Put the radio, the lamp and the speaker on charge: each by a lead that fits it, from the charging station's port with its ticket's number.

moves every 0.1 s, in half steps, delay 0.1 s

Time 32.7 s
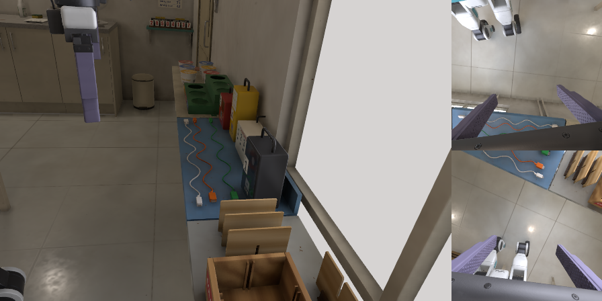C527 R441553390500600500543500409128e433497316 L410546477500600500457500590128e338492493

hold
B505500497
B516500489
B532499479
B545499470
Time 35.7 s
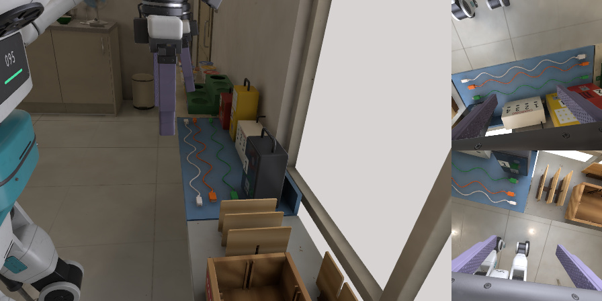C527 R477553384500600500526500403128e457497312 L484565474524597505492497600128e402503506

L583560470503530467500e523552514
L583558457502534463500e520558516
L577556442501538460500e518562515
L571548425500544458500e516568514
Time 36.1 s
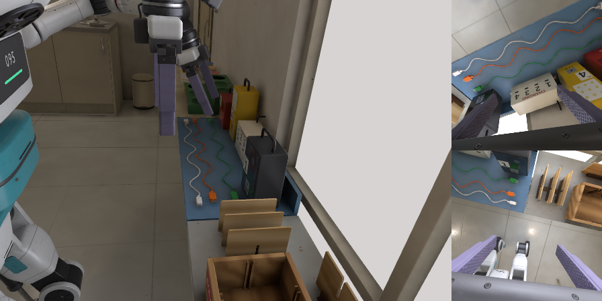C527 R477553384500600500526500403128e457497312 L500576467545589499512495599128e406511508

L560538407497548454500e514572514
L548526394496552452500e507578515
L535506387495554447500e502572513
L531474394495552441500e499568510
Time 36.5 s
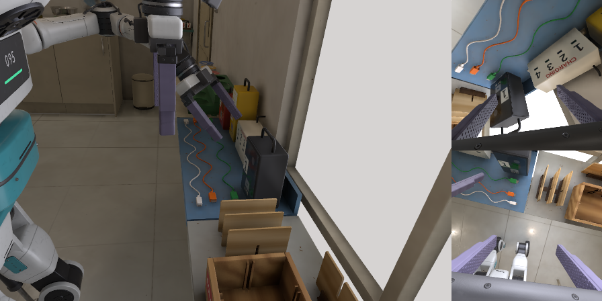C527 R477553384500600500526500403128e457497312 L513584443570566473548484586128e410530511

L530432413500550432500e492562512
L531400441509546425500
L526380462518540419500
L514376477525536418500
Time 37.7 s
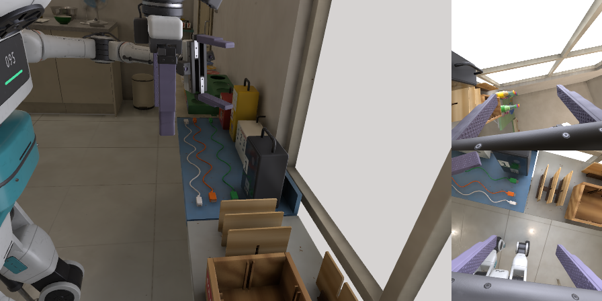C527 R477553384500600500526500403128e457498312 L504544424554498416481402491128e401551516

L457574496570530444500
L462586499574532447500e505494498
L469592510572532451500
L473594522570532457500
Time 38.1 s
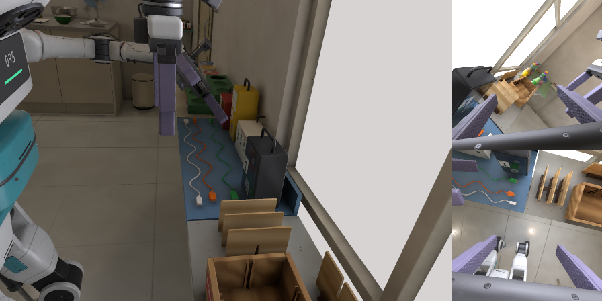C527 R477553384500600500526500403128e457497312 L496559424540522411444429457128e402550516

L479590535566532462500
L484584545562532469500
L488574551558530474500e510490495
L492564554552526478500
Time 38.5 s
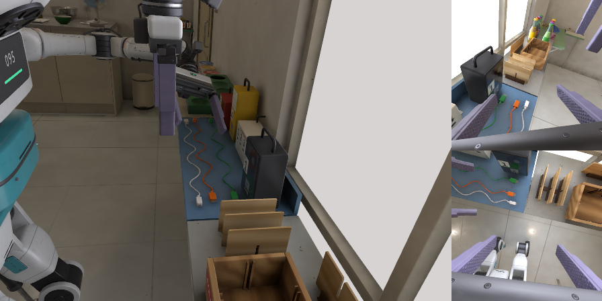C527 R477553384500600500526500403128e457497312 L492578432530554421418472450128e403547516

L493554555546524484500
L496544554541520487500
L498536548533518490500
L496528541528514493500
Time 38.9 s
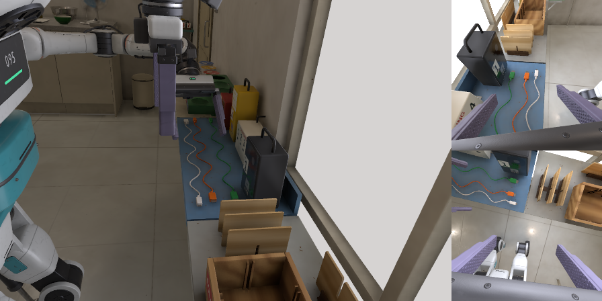C527 R477553384500600500526500403128e457497312 L491591445525576440408500462128e405544515

L499520534521510495500e503498499
L500512523514506496500e503500499
L500508513509504499500e503504497
Le503498499
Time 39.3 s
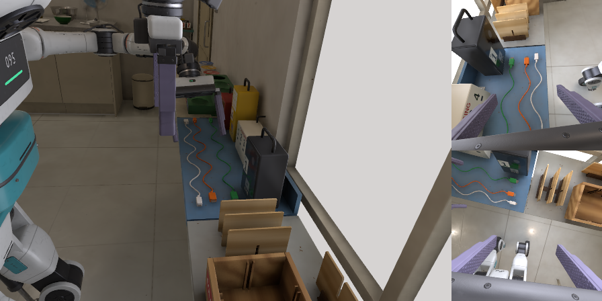C527 R477553384500600500526500403128e457497312 L490594450524582448406507468128e405544515

hold
hold
hold
R495500479 L507500481500500500476
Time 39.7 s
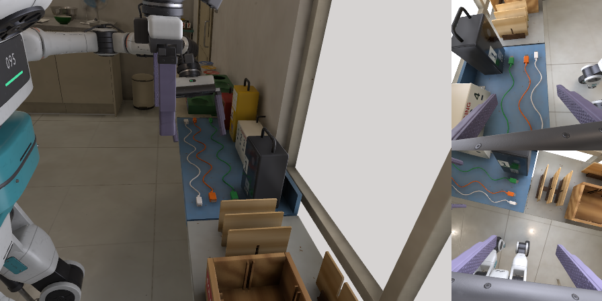C527 R477553384500600500526500403128e456498312 L490594450524582448406507468128e405544515

R490500456 L516504461500500500460
R486500431 L527506442500500500460
R481500415e472512422 L537510432500500500460
R477500403e463518413 L549518428500502500460
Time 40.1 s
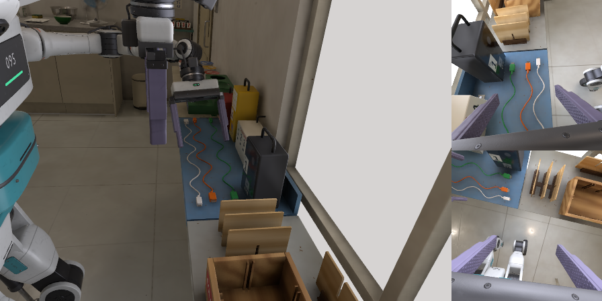C527 R474553370501600500526500403128e452500299 L496595439524582448406507468099e413544509

R476500394e457530411 L558526431500502500460
R477502390e452540413 L559532447500500500460
R475500390 L556530467499500497460
R473498389 L542524483499500497460
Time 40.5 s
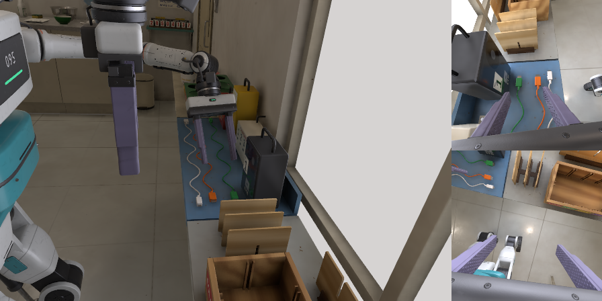C527 R469553346501600501526501403128e442509280 L508601427523582447405506469048e425547496

R475498391 L529516491
R478500405 L517508495
R485500423e454528463
R488500443e460510475
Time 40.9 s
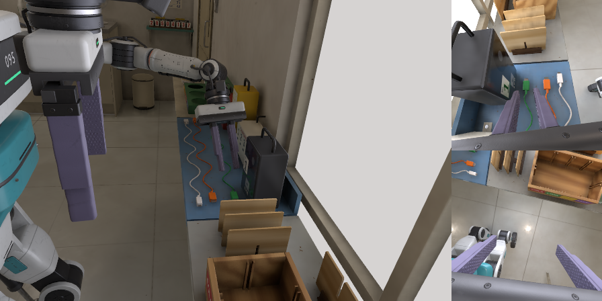C527 R464553326500600501526501403128e430519267 L512604426523582447405507469029e428548492

R490498463e466502482
R496500482e482498491
R500500494
hold
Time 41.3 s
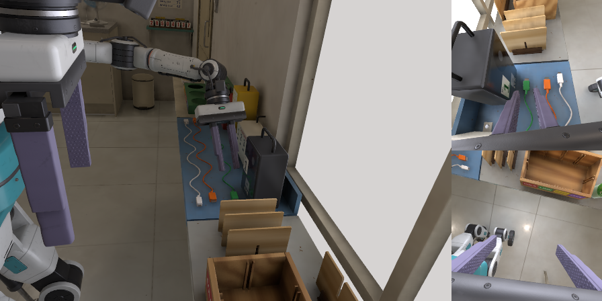C527 R463553321500600501526500403128e426520265 L512604426523582447405507469029e428548492

hold
L503514491501500498503
L507528479501500496500
L510542472
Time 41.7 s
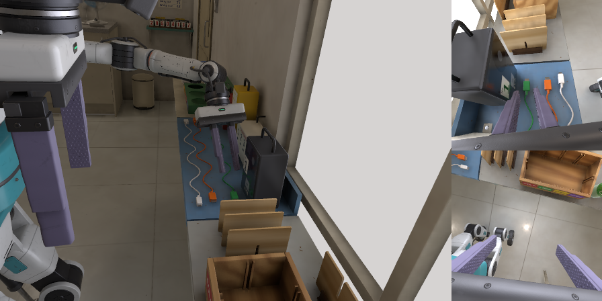C527 R463553321500600500526500403128e426520265 L513606424524581447405508469029e428549491

L512546470501500496500
L512542470
L512534479
L507524486
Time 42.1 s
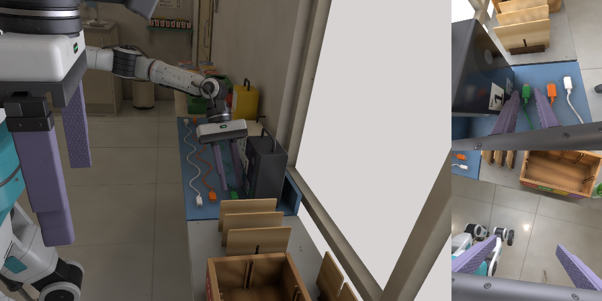C527 R463553321500600500526500403128e426520265 L516615418526581448405510469032e431554485

L505514491
L504506495
L501502498
hold
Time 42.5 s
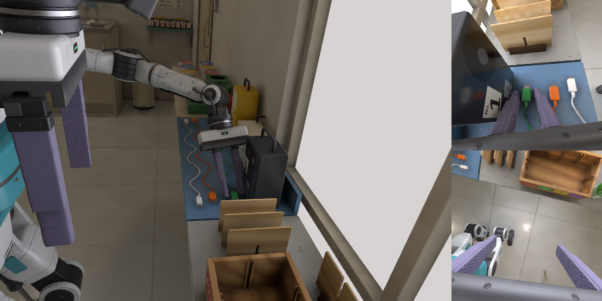C527 R463553321500600500526500403128e426520265 L516617417526581448405510469032e431555484

L500500500500500500468
hold
hold
hold
hold
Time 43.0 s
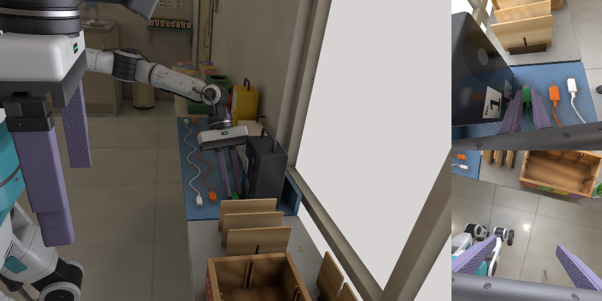C527 R463553321500600500526500403128e426520265 L516617417526581448405510469017e431555484

hold
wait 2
L495480502499494502500
L491456507499486502500
L486436521499474504500
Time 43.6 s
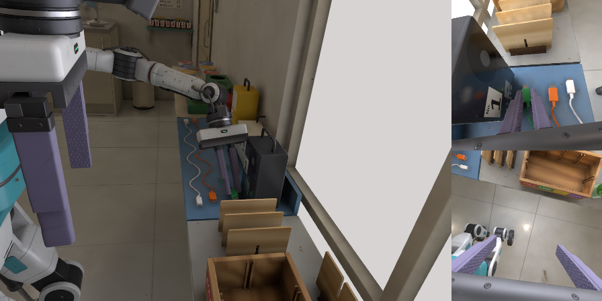C527 R463553321500600500526500403128e426520265 L515613418528581449407509464017e430552487

L480430538497462508500
L477438566497448508500
L474454593496434505500
L475474608494428504500
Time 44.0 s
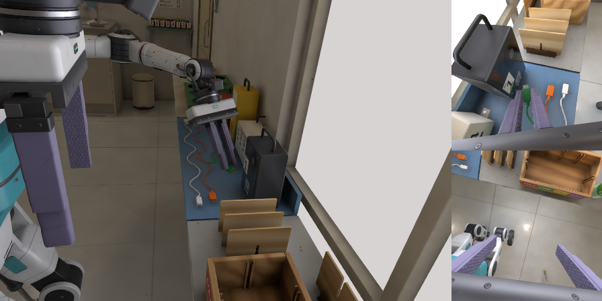C527 R463553321500600500526500403128e426520265 L511600431542582461427505432017e421542501

L477488613494426504500
R500500500 L480500616496426505500
L485506616497426503500
L497514611497428501500
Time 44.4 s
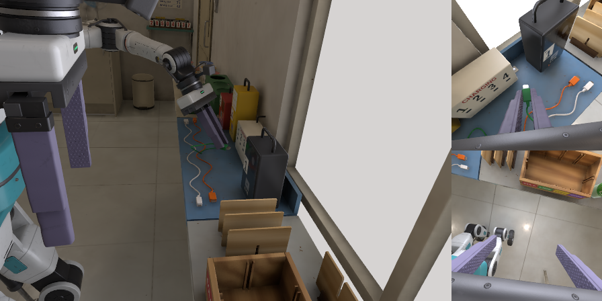C527 R463553321500600500526500403128e426520265 L506599456556582486474501404017e410538512

L508522603497434501500
L524532576497448501500
L534536548500466500500
L530530523503480499500
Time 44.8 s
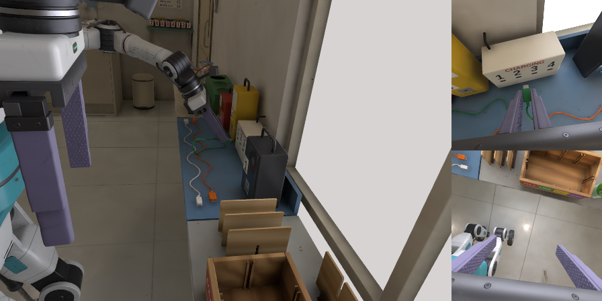C527 R463553321500600500526500403128e426520265 L510604473557582505510499400017e409540512

L521520512501490498500
L511510504500496500500
hold
hold
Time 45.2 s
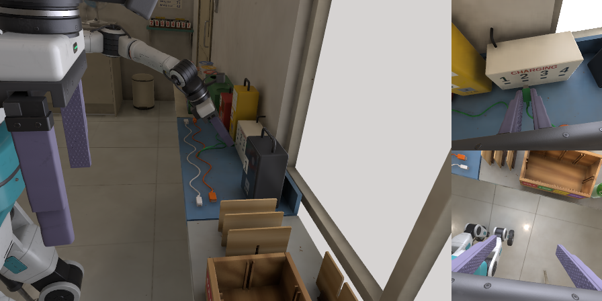C527 R463553321500600500526500403128e426520265 L514608475556582510517500401017e413542509

hold
hold
L504498499
L510498501500498500500
L512500502
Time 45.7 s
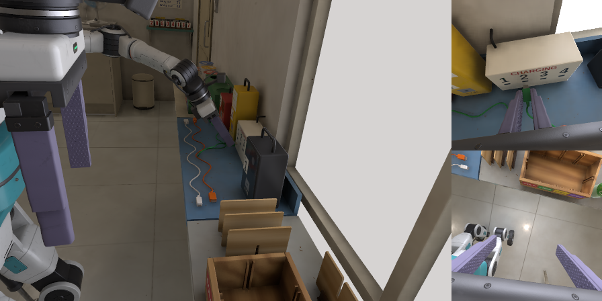C527 R463553321500600500526500403128e426520265 L515607475556582510517500402017e414542508

L510500501
L510500501
L512500502
L518500502
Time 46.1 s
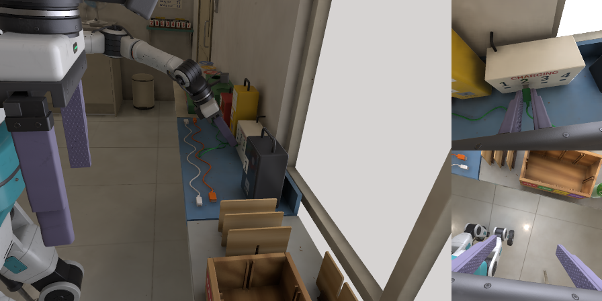C527 R463553321500600500526500403128e426520265 L517608475556582510518500402017e415542507

L524498504
L530500506e513498488
L533500508e513498488
L533500508e510500491
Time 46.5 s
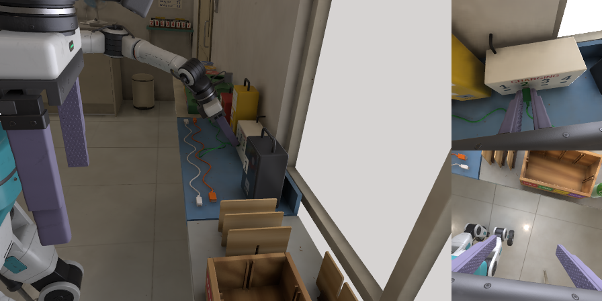C527 R462553321501600500526500403128e426520265 L518607476554584510518500402017e417542505

hold
L516500503501500492500
L506500502
L500498500
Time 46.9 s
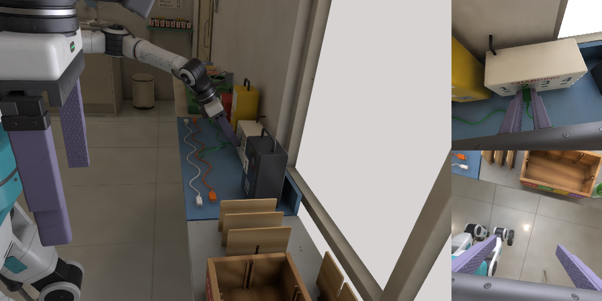C527 R463553321500600500526500403128e426520265 L519608476555583510518500402017e417542506

L496498499
L496498499
hold
hold
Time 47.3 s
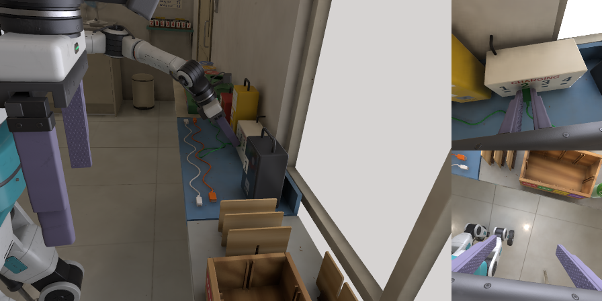C527 R463553321500600500526500403128e426520265 L519608476557582510518500402017e416542507

L498498499
hold
hold
hold
L498498499500500500512
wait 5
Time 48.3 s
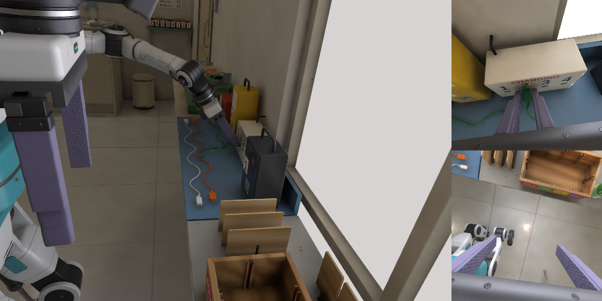C527 R463553321500600500526500403128e426520265 L519608476557582510518500402029e416542506

L496494501500504500500
L482472496500512500500
L472454484500526500500
L465454462500546500500
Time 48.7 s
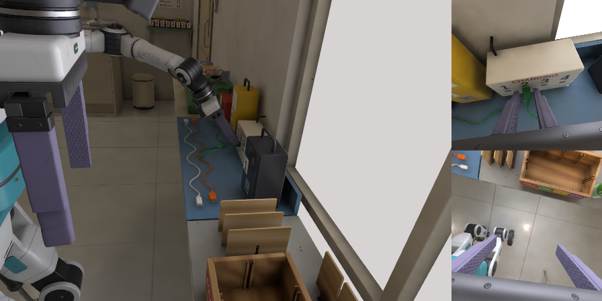C527 R463553321500600500526500403128e426520265 L516603475557582506511500401029e412540510

L461464437500564500500
L458478420499576502500
L460488410499584502500
L464496405500586500500
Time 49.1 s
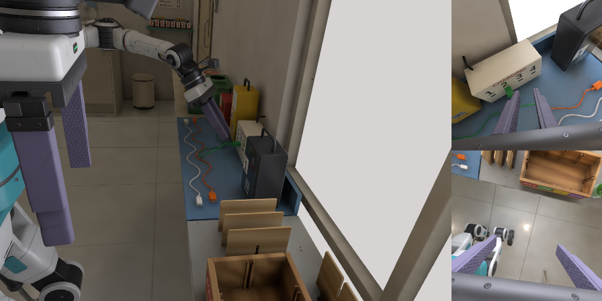C527 R463553321500600500526500403128e426520265 L507596461553582479463500407029e407539514

L466504403500586500500
L470510398500586500500
L476518400500580500500
L487526411500568500500
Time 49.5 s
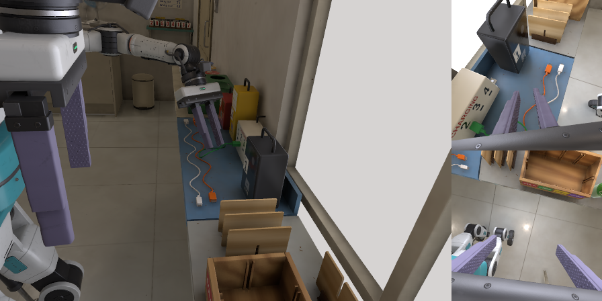C527 R463553321500600500526500403128e426520265 L500597439530582451415500448029e416544506

L497530429500552500500
L505528451500534500500
L506522470501520498500
L503510486
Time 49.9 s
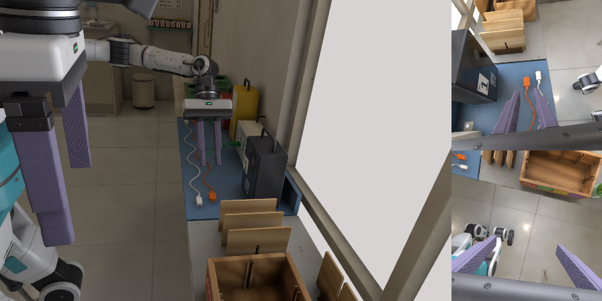C527 R463553321500600500526500403128e426520265 L500603426512582444402499478029e424548497

L501502496500502500500
hold
hold
L501514490
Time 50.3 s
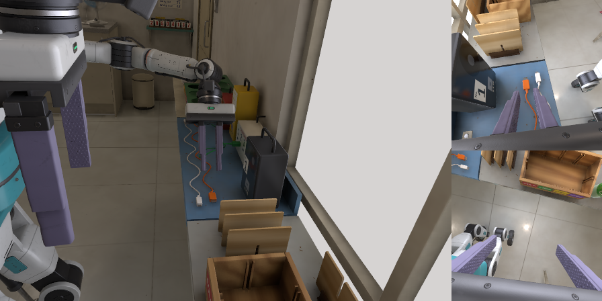C527 R463553321500600500526500403128e426520265 L500604424510582443402500482029e426549495

L505528480
L506540470
L507544467
L506542470501500498500
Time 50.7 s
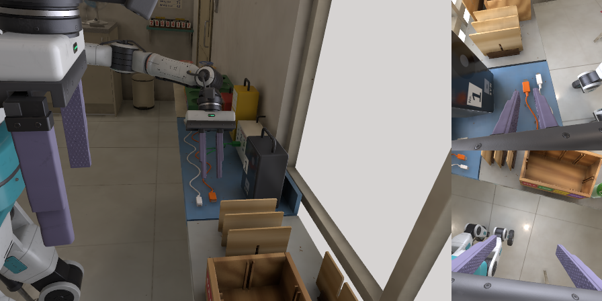C527 R463553321500600500526500403128e426520265 L501611419510582443402500482029e428552491

L506534477
L506524483
L501516490
L501508496
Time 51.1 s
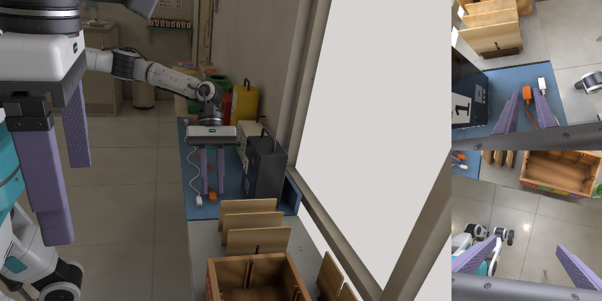C527 R463553321500600500526500403128e426520265 L502617415510582444402500482029e429555488

hold
hold
L500500500500500500471
hold
hold
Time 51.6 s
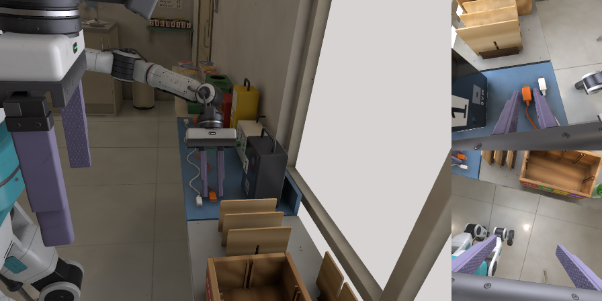C527 R463553321500600500526500403128e426520265 L502618414510582444402500482029e429555487

hold
hold
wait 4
L497478503500492500500
L492454506500482500500e486466535
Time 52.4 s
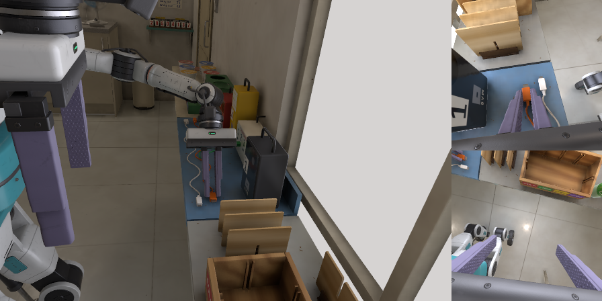C527 R463553321500600500526500403128e426520265 L502617415511582444402500482017e429555487

L490434518500468500500
L491428531499454502500
L498440548499440502500
L504458561499428502500
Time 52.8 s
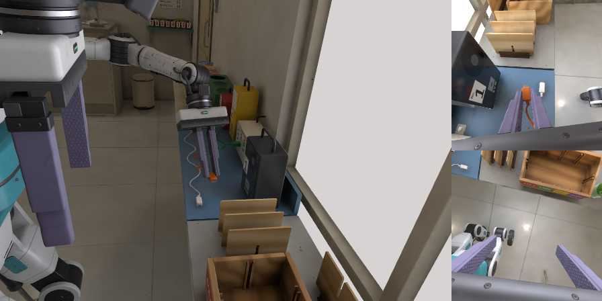C527 R463553321500600500526500403128e426520265 L501602421530582451414501449017e422543501

L510476569498422499500
L515488571500422500500
L519498572499422502500
L523504574499420502500
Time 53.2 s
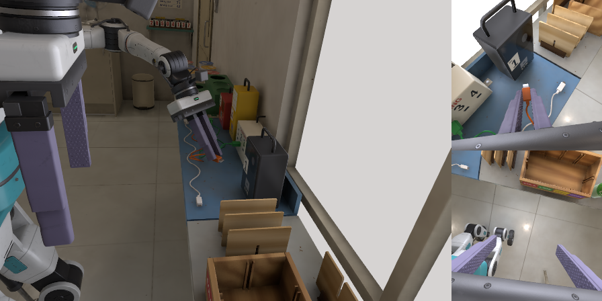C527 R463553321500600500526500403128e426520265 L503599435550582471450501414017e416537506

L530512572500422500500
L537520568501428498500
L544530556500444500500
L544536539500462500500
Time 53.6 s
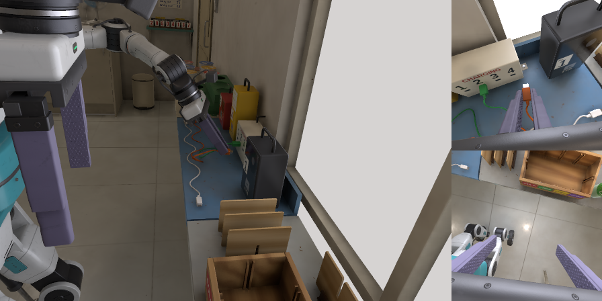C527 R463553321500600500526500403128e426520265 L511603451557582504506500400017e421538502

L534530523500476500500
L523520512501488498500
L511510506
L502504501500500500500
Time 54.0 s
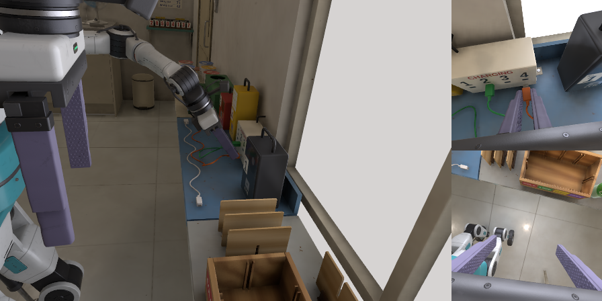C527 R463553321500600500526500403128e426520265 L517608454557582510518500402017e424540498

hold
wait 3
L503498499
L503498499500498500500
hold
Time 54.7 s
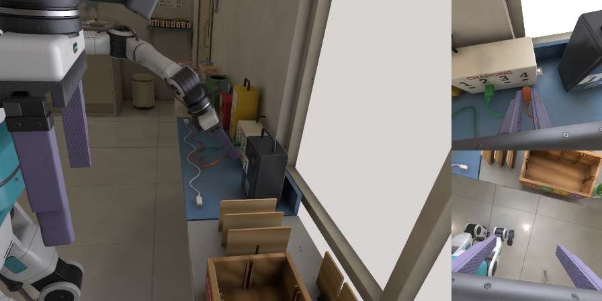C527 R463553321500600500526500403128e426520265 L517608454556582511518500402017e424541497

hold
hold
L506500502
L511500504
L512502502
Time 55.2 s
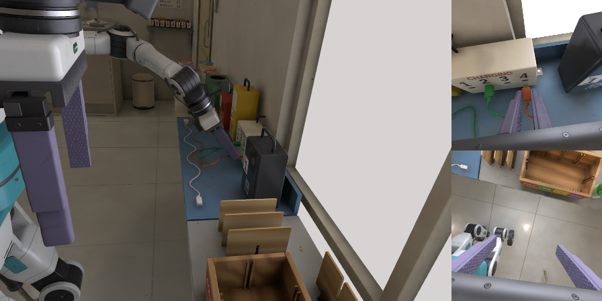C527 R463553321500600500526500403128e426520265 L518608455556582511518500402017e425541497

L510502501
L510500501
L513500500
L518498502
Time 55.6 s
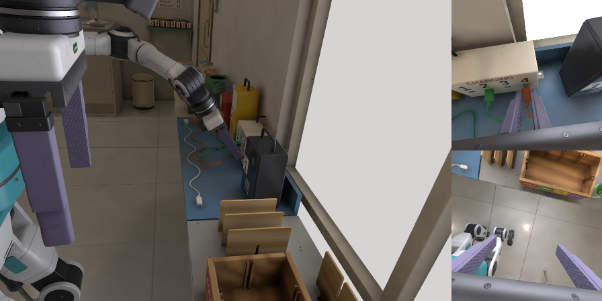C527 R463553321500600500526500403128e426520265 L520608455556582511518500402017e426541495

L524498504499500497500
L530500506
L533500508e508496488
L527500507
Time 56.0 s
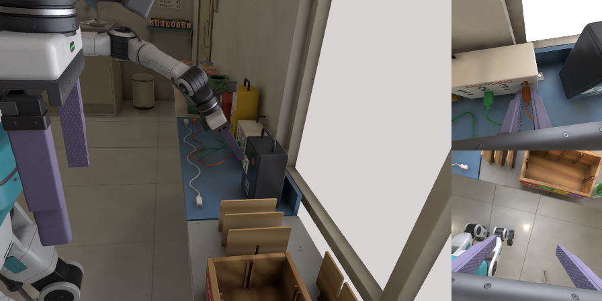C527 R462553321500600500526500403128e426519265 L522608455555583510518500402017e427541494

R504502499 L526498505
L516498503
L506498502
L502498501
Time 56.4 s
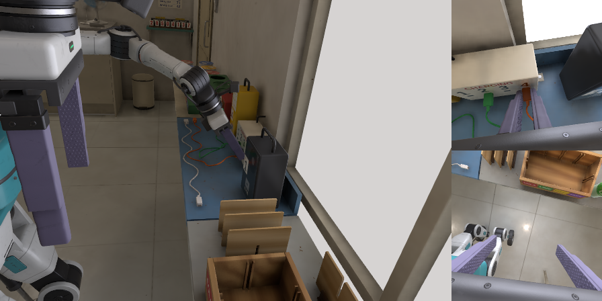C527 R462553321500600500526500403128e426519265 L522608455555583510518500402017e427540494

L497498501
hold
hold
hold
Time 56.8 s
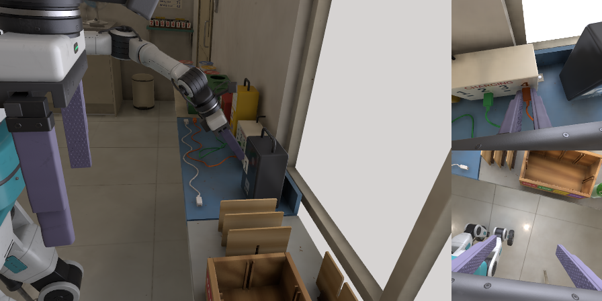C527 R463553321500600500526500403128e426519265 L522608455556582510518500402017e426540495

L497498501500500500512
hold
hold
hold
L494488500500496500500
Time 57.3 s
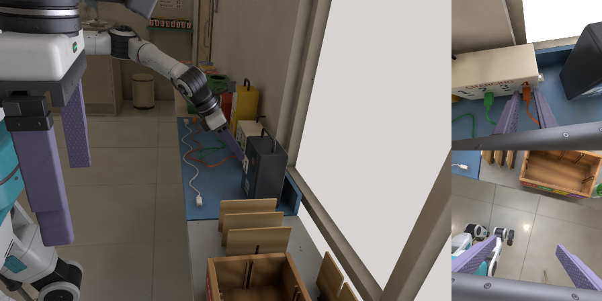C527 R463553321500600500526500403128e426519265 L522608455557582510518500402029e426540495

L483468500500486500500
L466454518500470500500
L449454550502452501500
L435464581500436500497
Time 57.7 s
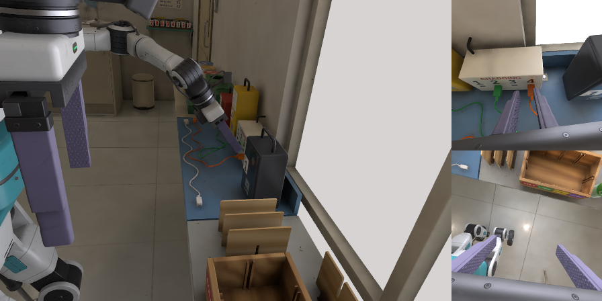C527 R463553321500600500526500403128e426519265 L515599460553582522539500408029e425536497

L427478606500424500500
L424490620499420502500e483486519
L425496624501420503500
L425502624501422503500
